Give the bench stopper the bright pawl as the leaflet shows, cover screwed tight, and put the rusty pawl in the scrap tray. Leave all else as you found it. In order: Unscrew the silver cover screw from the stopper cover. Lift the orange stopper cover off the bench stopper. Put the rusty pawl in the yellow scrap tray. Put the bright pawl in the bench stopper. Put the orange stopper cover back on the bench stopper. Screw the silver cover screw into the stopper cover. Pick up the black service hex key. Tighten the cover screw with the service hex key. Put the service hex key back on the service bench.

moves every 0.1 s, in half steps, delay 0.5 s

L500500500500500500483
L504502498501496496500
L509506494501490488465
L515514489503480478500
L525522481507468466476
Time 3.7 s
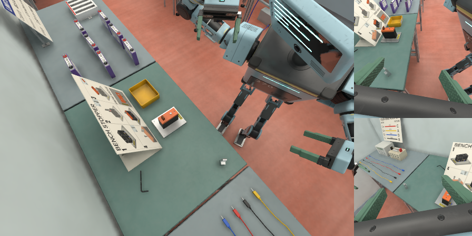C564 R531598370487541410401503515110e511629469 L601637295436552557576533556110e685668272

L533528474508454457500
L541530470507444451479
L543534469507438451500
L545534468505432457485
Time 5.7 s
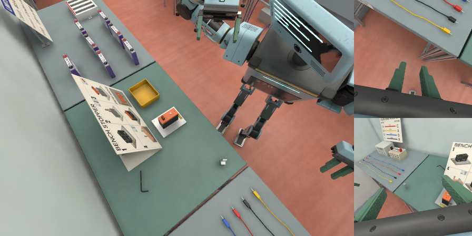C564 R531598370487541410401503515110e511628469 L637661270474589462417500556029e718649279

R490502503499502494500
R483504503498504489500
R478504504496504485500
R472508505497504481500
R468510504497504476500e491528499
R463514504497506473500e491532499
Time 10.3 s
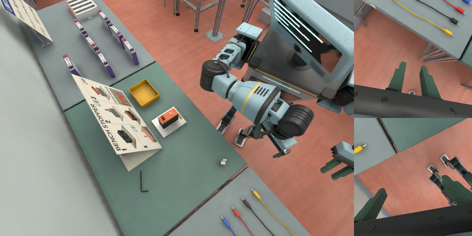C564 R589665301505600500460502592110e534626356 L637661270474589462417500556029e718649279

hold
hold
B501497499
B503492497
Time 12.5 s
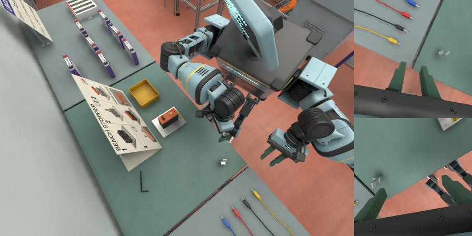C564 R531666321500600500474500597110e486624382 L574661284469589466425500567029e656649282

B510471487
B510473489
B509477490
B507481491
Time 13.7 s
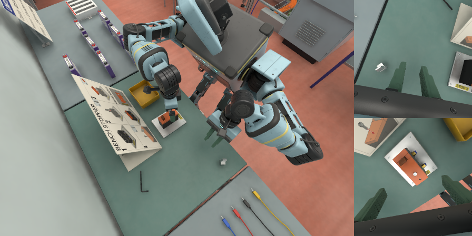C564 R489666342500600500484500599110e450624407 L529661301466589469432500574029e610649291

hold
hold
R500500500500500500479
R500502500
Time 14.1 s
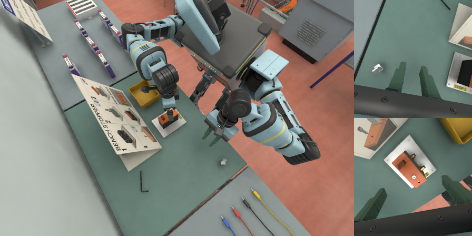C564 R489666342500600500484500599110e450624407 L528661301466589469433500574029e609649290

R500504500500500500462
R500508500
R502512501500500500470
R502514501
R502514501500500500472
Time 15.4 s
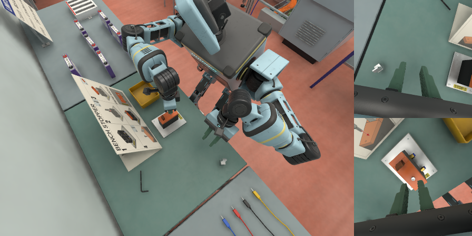C564 R489671343500600500484500599019e449627407 L528661301466589469433500574029e609649290

R500516500
R500510500
hold
R500502500500500500481
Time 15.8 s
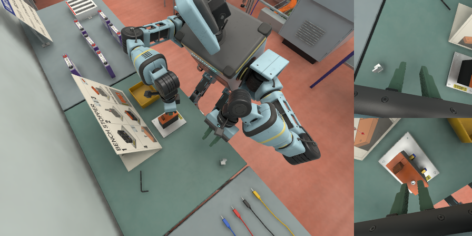C564 R490677343500600500484500599019e448630407 L528661301466589469433500574029e609649290

hold
hold
hold
R500500500500492500500
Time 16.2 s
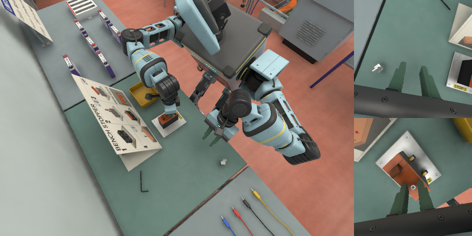C564 R490680343500600500484500599019e447632407 L528661301466589469433500574029e609649290

R500500500500452500500
R500498500500410500500
R500498500499392502500
R500498500499388502500
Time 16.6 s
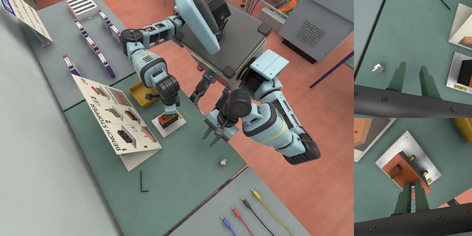C564 R490681343500600500484500599009e447632407 L528661301466589469433500574029e609649290

R499498502500388500500
R499498502500388500500
R499498502500388500500
R499498502499388502500
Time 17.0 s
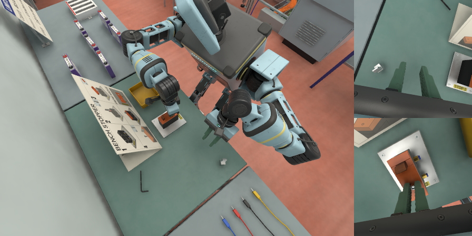C564 R490680342500600500433500575009e447634406 L528661301466589469433500574029e609649290

R499498502499388502500
R499498502502388501500
R499498502502388501500
R497498500500386500500
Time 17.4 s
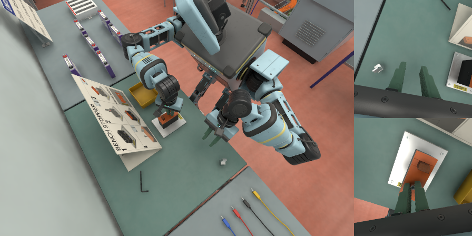C564 R490680342500600500400500509009e447637406 L528661301466589469433500574029e609649290

R497498500500386500500
R497498500499388502500
R497498500499388502500
R497498500499388502500e500498500
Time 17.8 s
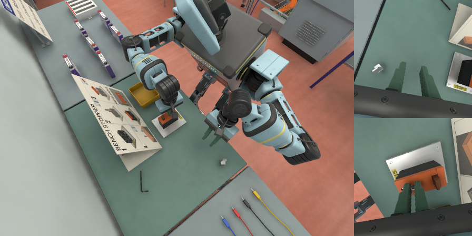C564 R490680342500600500427500431009e447640405 L528661301466589469433500574029e609649290

R497498500499388502500
R497498500499388502500
R497498500500388503500
R497498500500386503500
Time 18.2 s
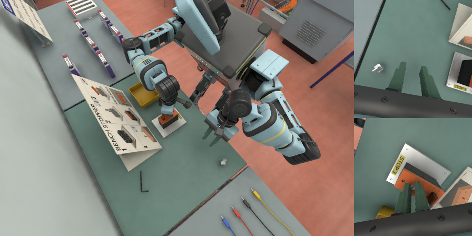C564 R490680343501600500505500400009e447642405 L528661301466589469433500574029e609649290

R497498500500386500500
R498498499500396500500
R498500499499436502500
R498500499499478502500
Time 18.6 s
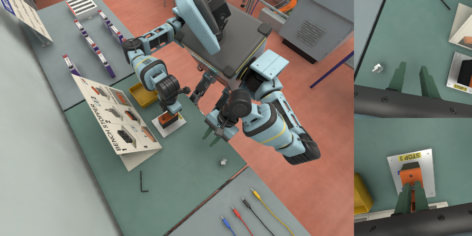C564 R490680343501600500579499438009e447643405 L528661301466589469433500574029e609649290

hold
hold
R498500499500500500510
hold
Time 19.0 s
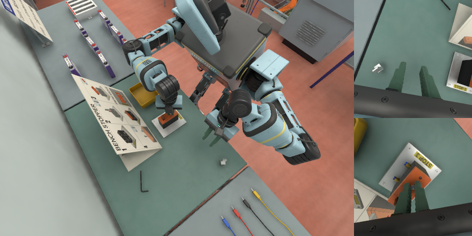C564 R490680343501600500599499512009e447644404 L528661301466589469433500574029e609649291

hold
hold
R502500501500508500500e499490502
R502500501500550500500e500466507 Le503500500
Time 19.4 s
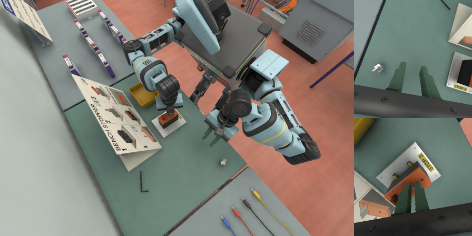C564 R490680343500600500599500517010e447644404 L528661301466589469433500574029e609649290

R500498500500594500500
R500498500500612500500
R500504500501614498500
R498498499500616500500
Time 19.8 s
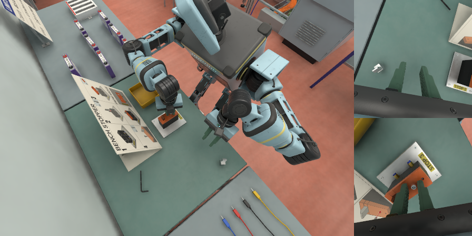C564 R490681343500600500600500509019e447643405 L528662301466589469433500574029e609650290

R500500500500616500500
R502500501500614500500e499486504
R500500500498614499500
R500500500498616499500
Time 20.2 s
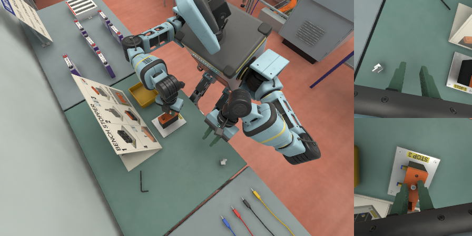C564 R490680342500600500573500432019e447638405 L528661301466589469433500574029e609649291

R499502502501616498500e501482506
R500498500500616500500
R500498500500616500500
R500496500498614499500
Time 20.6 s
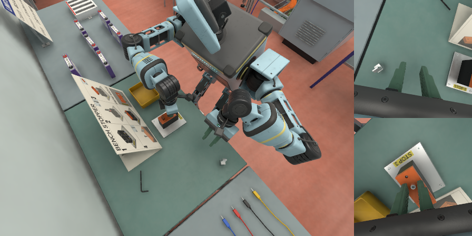C564 R490680342500600500506500400019e447636406 L528661301466589469433500574029e610648291

R498502499498614499500
R500500500500616500500
R500500500501616498500
R501500498501616498500
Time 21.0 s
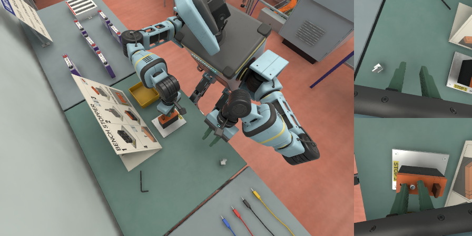C564 R490680343500600500420500440019e447632407 L528661301466589469433500574029e609649290

R500500500500616500500
R500500500500614500500e507474505
R500500500500616500500
R500498500500616500500
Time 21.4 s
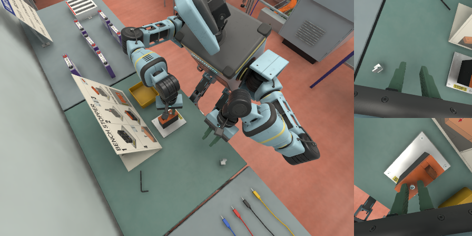C564 R490680343500600500401500513019e448629408 L528661301466589469433500574029e609649290

R502500501500614500500
R500500500498616499500
R500500500498608499500
R500498500500566500500
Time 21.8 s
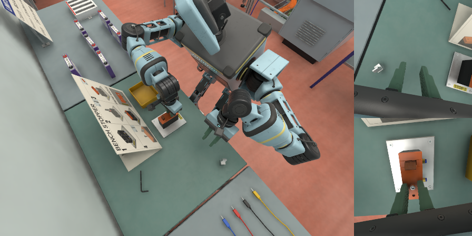C564 R489680342500600500447500585019e449624408 L528661301466589469433500574029e609649290

R500500500501524498481
hold
R500500500
hold
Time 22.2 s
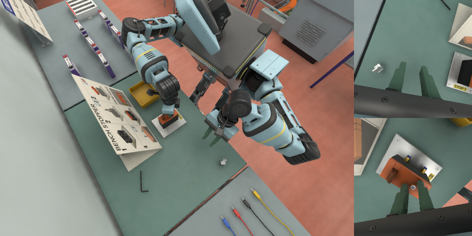C564 R489680343500600499529501596019e451620409 L528661301466589469433500574029e609649290

R500500500500490500500
R500500500499450502500
R500500500499408502500e495514497
R500500500500388500500
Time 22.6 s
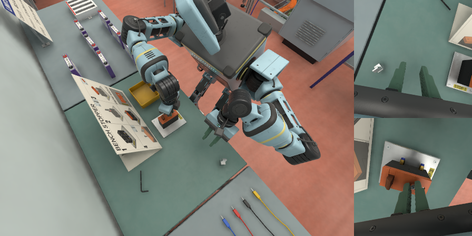C564 R490680343500600500539500592009e451619409 L528661301466589469433500574029e609649290

R500500500500386500500
R500500500500386500500
R500500500499384502500
R500500500499384502500
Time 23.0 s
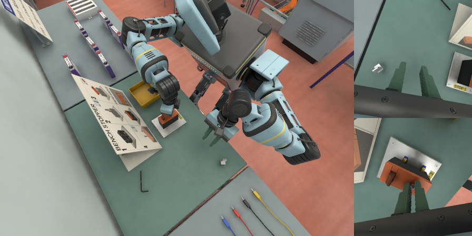C564 R490680343500600500492500600009e450621409 L528661301466589469433500574029e609649290

R500500500500384500500
R499500502502386501500e498514496
R499500502502386501500
R499500502500384500500
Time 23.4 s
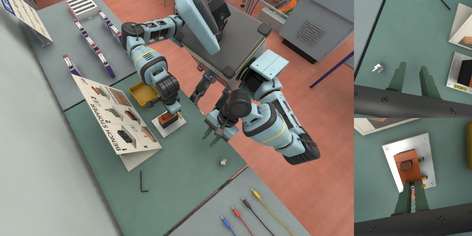C564 R490680343500600500425500566009e448626408 L528661301466589469433500574029e609649290

R499500502500384500500
R499500502500384500500
R497500500500386500500
R497500500499384502500e498508499
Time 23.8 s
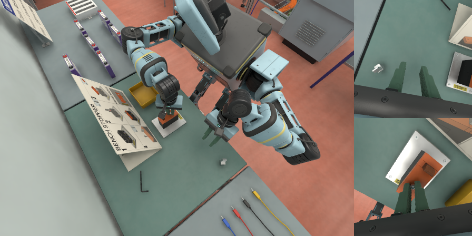C564 R490680342500600500401500485009e448630407 L528661301466589469433500574029e609649290

R497500500499384502500
R497500500500386503500
R497500500502386501500
R497500500500384500500
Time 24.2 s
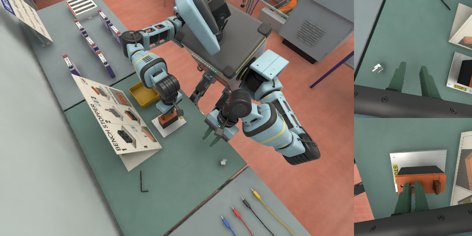C564 R490680343501600500448500414009e447634406 L528661301466589469433500574029e609649290

R497500500500384500500
R497500500499386502500
R497500500499386502500
R498500499499384502500
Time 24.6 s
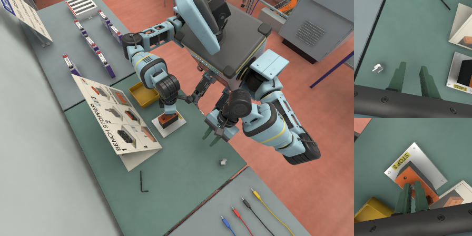C564 R490680343500600500533500406009e447637406 L528661301466589469433500574029e609649290

R498500499500392503500e501498498
R498500499500434503500
R498500499500476500500
R498500499500496500500
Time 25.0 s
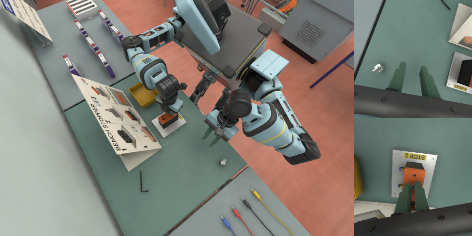C564 R490680343501600500594499465009e447640405 L528661301466589469433500574029e609649290

hold
R498500499500502500510
hold
hold
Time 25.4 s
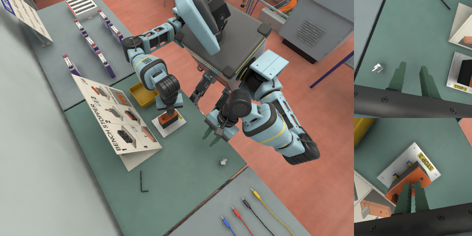C564 R490680343500600500599500516009e447640405 L528661301466589469433500574029e609649290

hold
R502500501499508502500
R502502501500548500500e501476506
R500502500500592500500
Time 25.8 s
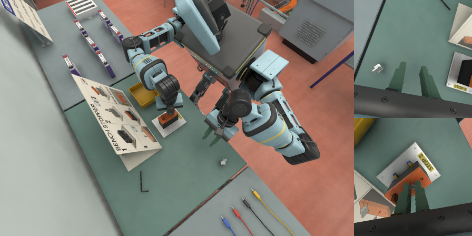C564 R489680342501600500599499516019e447640405 L528661301466589469433500574029e609649290

R500498500500612500500e502476504
R500500500500614500500
R500500500500616497500
R500502500500616497500
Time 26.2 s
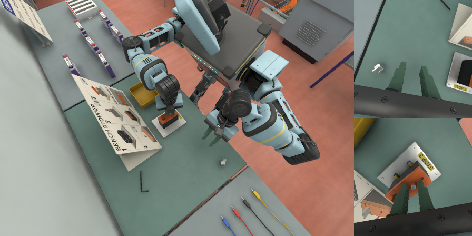C564 R490680343500600500600500501019e447638406 L528661301466589469433500574029e609649290

R500500500500616500500e503482502
R500500500500616500500
R500500500500616500500
R500500500500614500500e504480505
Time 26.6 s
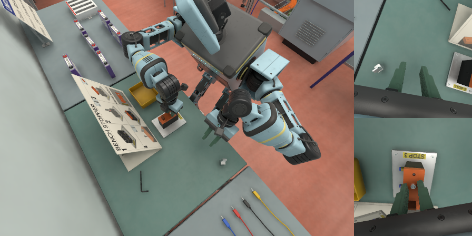C564 R490680343500600500566500424019e447634406 L528661301466589469433500574029e610649291

R500500500498614499500
R500500500498614499500
R500500500501612498500
R500500500501608498500
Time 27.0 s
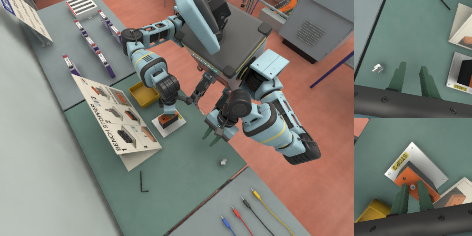C564 R490680343500600500473500404019e448631407 L528661301466589469433500574029e610649291

R500500500500608500500
R500500500500612500500
R500500500500614500500
R500500500500616500500
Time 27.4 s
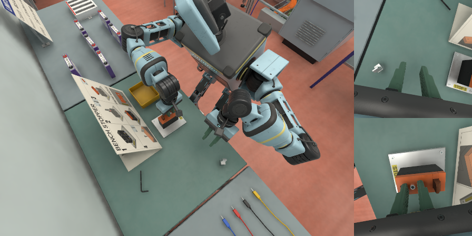C564 R490680343500600500414500448019e448627408 L528661301466589469433500574029e609649290

R500500500500616500500
R500500500500616500500
R500500500500616500500
R501500498498614499500e514470505
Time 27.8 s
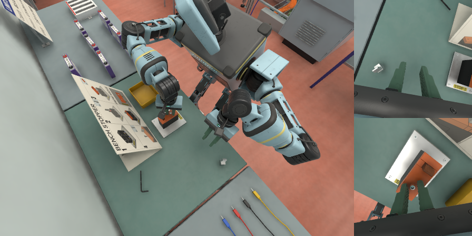C564 R490680343500600500405500530019e450623409 L528661301466589469433500574029e609649290

R500500500498614499500
R500500500500612500500
R500500500501576498500
R500500500501530498481
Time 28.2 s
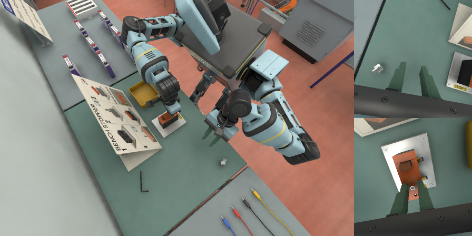C564 R489680343500600500463500593019e451618409 L528661301466589469433500574029e609649290

R500500500500506500500
hold
hold
R500500500500496500500
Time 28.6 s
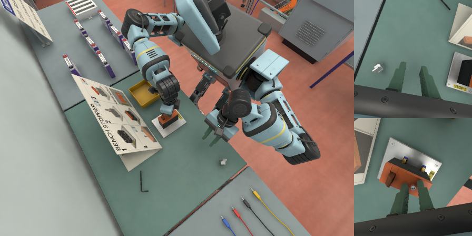C564 R490680343500600500536500593019e454613410 L528661301466589469433500574029e609649290

R500500500500460500500
R500500500500414500500
R500500500500390500500
R500500500500386500500
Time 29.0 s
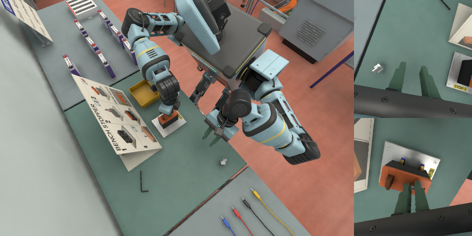C564 R490680343500600500539500592009e455612410 L528661301466589469433500574029e609649291

R500500500500386500500e490522498
R500500500500386500500
R500500500499384502500
R500500500499384502500
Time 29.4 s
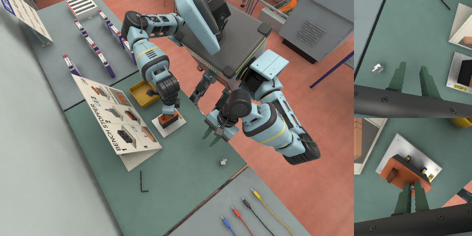C564 R490680343500600500475500597009e452617410 L528661301466589469433500574029e609649290

R500500500500384500500
R500500500500384500500
R499500502500386500500e494516498
R499500502500386500500
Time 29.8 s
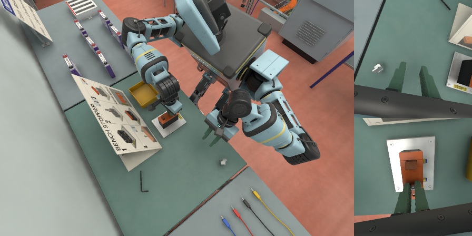C564 R490680343500600500410500543009e450622409 L528661301466589469433500574029e609649290

R499500502500384500500
R497500500500384500500
R497500500499384502500
R497500500499384502500
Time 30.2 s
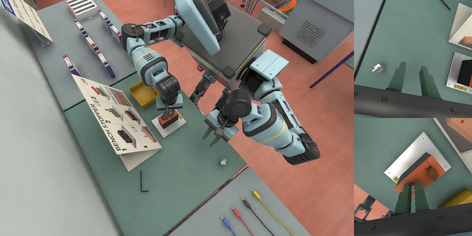C564 R490680343500600500405500468009e448627408 L528661301466589469433500574029e609649290

R497500500500386503500e498510499
R497500500500386503500
R497500500502384501500
R497500500500384500500
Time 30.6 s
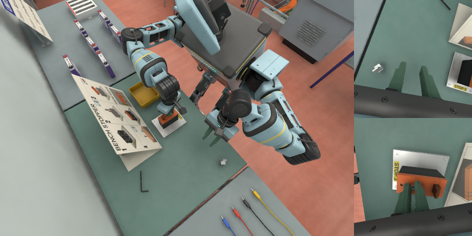C564 R490680343500600500465500406009e447632407 L528661301466589469433500574029e609649290

R497500500500386500500
R497500500499386502500e500508497
R498500499499384502500
R498500499500388503500
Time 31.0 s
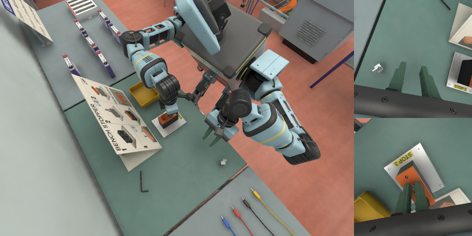C564 R490680343500600500549500413009e447635406 L528661301466589469433500574029e609649290

R498500499500424503500
R498500499500470500500
hold
hold
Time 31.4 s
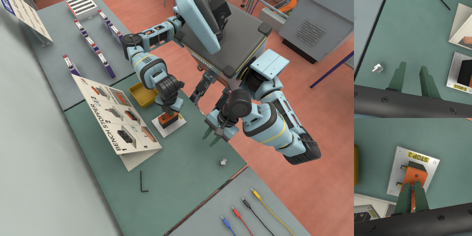C564 R490680343501600500598499483009e447637406 L528661301466589469433500574029e610648291

R498500499499500502510
hold
R500500500500502500500
hold
